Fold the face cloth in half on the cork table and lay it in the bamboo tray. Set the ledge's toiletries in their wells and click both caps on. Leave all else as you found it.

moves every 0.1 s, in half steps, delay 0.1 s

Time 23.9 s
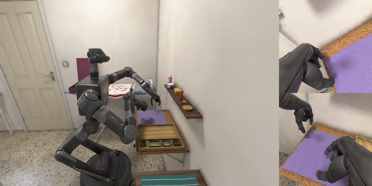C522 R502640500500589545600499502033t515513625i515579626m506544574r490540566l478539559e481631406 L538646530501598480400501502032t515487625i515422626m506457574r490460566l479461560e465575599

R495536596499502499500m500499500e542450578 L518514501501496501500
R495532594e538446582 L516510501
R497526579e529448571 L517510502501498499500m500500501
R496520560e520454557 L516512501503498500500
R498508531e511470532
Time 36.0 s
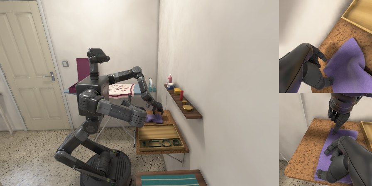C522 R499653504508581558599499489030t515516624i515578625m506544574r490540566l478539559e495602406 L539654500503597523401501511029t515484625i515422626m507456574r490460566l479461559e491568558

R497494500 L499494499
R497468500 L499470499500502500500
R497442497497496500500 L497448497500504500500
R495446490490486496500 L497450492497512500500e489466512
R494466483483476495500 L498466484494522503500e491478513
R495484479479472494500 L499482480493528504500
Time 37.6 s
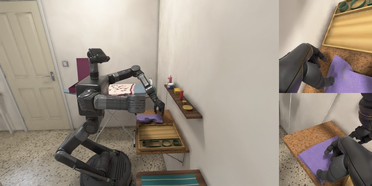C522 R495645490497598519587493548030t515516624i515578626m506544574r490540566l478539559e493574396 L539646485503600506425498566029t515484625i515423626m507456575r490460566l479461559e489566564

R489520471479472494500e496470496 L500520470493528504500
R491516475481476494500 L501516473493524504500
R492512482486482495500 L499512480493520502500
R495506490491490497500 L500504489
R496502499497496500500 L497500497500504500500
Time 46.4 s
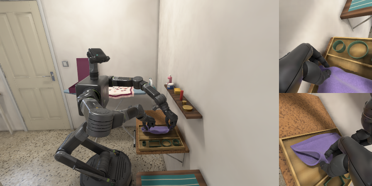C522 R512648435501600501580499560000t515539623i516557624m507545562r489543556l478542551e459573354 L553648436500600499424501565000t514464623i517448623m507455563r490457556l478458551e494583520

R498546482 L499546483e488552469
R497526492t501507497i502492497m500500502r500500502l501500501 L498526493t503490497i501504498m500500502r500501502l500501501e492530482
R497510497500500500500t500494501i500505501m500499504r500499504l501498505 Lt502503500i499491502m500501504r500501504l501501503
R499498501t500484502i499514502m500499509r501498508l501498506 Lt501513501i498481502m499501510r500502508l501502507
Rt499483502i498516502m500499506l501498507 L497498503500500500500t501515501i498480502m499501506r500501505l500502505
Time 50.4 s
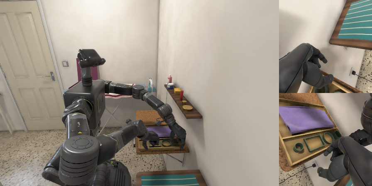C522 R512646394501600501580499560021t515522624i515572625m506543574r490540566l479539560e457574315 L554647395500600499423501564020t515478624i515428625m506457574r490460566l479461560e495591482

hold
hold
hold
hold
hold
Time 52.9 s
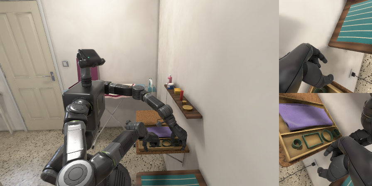C522 R512646392501600501580498560021t515522624i515572625m506543574r490540566l479539560e452595309 L554647393500600499423501564020t515478624i515428625m506457574r490460566l479461560e495591477

R483496471518500484500 L461468521518502484500i500492500e506482525
R479494458523500478500 L449460529523502478500e507478531
R477496454528500476500 L445452536528504476500e505476527
R477498451529502475500 L446440546528504476500
R477498451530502476500 L454430558525502479500
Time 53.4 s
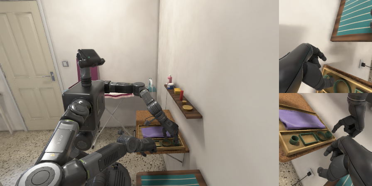C522 R509645382518596520577473557021t515522624i515572625m506543574r490540566l479539560e433589303 L543637401518597518425501567033t515487624i515420625m506457574r490460566l479461560e496586484

R477496454530500476500 L468426569519502485500
R479496453529500475500 L481422578514502491500
R479498455529500475500 L493420581508500497500
R477500457530500476500e476488502 L498420581506500500500e489450564
R477500454530500476500 L501420581503500500500e485452568
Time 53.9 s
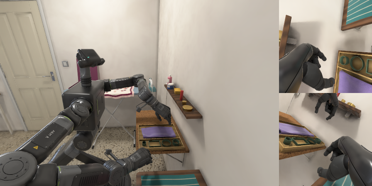C522 R504645370539581545568443545021t515522624i515572625m506543574r490540566l479539560e417577302 L538617420529591530426501568033t515487624i515420625m506457574r490460566l479461560e496573500

R477498454530500474500 L501418583503500500500e481458570
R477500454530500474500 L500418582503500500500e477458566
R482500458528500476500 L500422579504500498500e476464560
R483500465523500481500 L501420581e472466559
R489498476517500485500 L501420581501500499500
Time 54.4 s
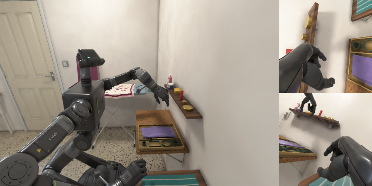C522 R499644358554556563553419526021t515522624i515572625m506543574r490540566l479539560e417578302 L538595442531590532427501568033t515487624i515420625m506457574r490460566l479461560e491561518

R494500489510500493500 L501420581503500497500
L503422582504500498500
L503420582504500498500
L503422582
L510426586503500497500
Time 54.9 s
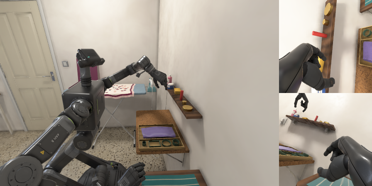C522 R498644355557549566549415521021t515522624i515572625m506543574r490540566l479539560e419581302 L539574463532588534427500569033t515487624i515420625m506457574r490460566l479461560e482555533

L520436587
L534448589e474494531
L547460593501500499500e480496525
L557476592504500498500
L561482587
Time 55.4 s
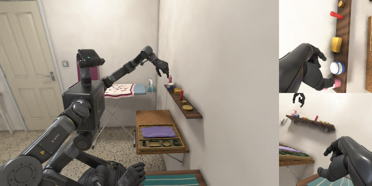C522 R498644355557549566549415521021t515522624i515572625m506543574r490540566l479539560e419581302 L547560487534587535427500569033t515487624i515420625m506457574r490460566l479461560e475553543

L552490573
L537492554
L519496529
hold
hold
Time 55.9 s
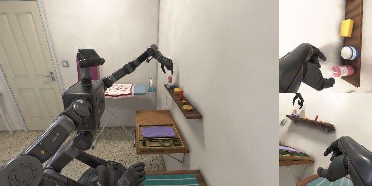C522 R498644355557549566549415521021t515522624i515572625m506543574r490540566l479539560e419581302 L557558501534587536427500569033t515487624i515420625m506457574r490460566l479461560e474554544

L504516507500500497500
L512534517
L516544521501498499500
L515542519
L512534514
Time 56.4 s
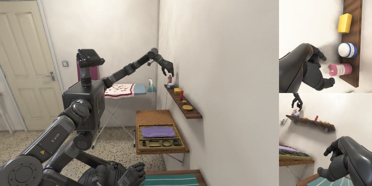C522 R498644355557549566549415521021t515522624i515572625m506543574r490540566l479539560e419581302 L560565504535586537427500568033t515487624i515420625m506457574r490460566l479461560e474558546

L507526512
L503514508e493500507
Le493496504
hold
hold
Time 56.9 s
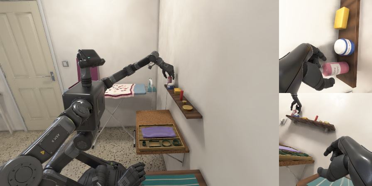C522 R498644355557549566549415521021t515522624i515572625m506543574r490540566l479539560e418581302 L562570506535586537427500568033t515487624i515420625m506457574r490460566l479461560e473560548

hold
L500498503t500495500i500503500
Lt500490500i500509500
Lt500487500i500512500
Lt500488500i500512500
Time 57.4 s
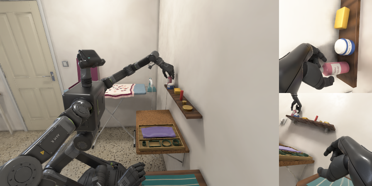C522 R498644355557549566549415521021t515522624i515572625m506543574r490540566l479539560e418581302 L562570506535586537427500568025t515481624i515425626m506457574r490460566l479461560e473560548

Lt500493500i500508500
Lt501496498i501506498m500500499r500500499l500500499
Lt501490497i502512496m500500497r500500497l501500497
Lt502484495i503516495
L499496501t501484496i502515496m500500497r500500497
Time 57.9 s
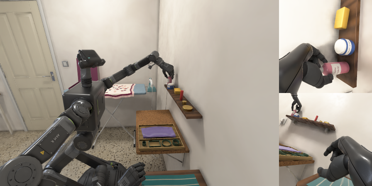C522 R498644355557549566549415521021t515522624i515572625m506543574r490540566l479539560e418581302 L562570506535586537427500568018t515477624i515431625m506457573r490460564l479461558e473560548

L496484502t501482496i501516496m500500497r500500497l501500497
L493470502t501483496i501516496m500500497
L486464500m500500497r500500497
L480468501m500500497r499500497l500500498
L484480502
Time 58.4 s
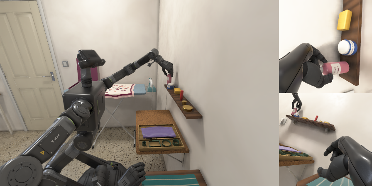C522 R498644355557549566549415521021t515522624i515572625m506543574r490540566l479539560e418581302 L560564505535586537427500568017t515476624i515431625m507456568r491460560l480461554e473558547

Lm500500497r500499497l500499498
hold
L500498503
L493498502m500499498r499499499l500499499
L466498495
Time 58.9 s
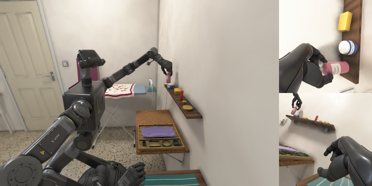C522 R498644355557549566549415521021t515522624i515572625m506543574r490540566l479539560e418581302 L559563505535586537427500568017t515476624i515431625m507456565r491459557l479460552e473557547

L435498488
L409500480500500497500m500499499r500498499l500499499
L397506472
L407524459501500499500e474496522
L425544443
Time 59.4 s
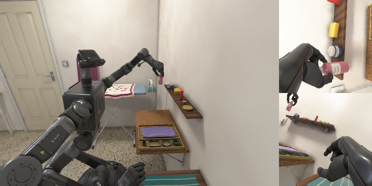C522 R498644355557549566549415521021t515522624i515572625m506543574r490540566l479539560e418581302 L539564500537585537427501568018t515476624i515431625m507455563r490457556l478458551e466559554

L454564429
L483578424
L499580422
L502582425
L500582426500502500500
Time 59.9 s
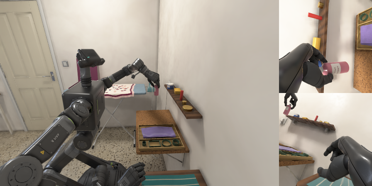C522 R498644355557549566549415521021t515522624i515572625m506543574r490540566l479539560e419581302 L531583480536585538427501568018t515476624i515431625m507455563r490457556l478458551e470561551

L500580426e545516452
L500580426
L499580425501500499500
L502580425
L506578423
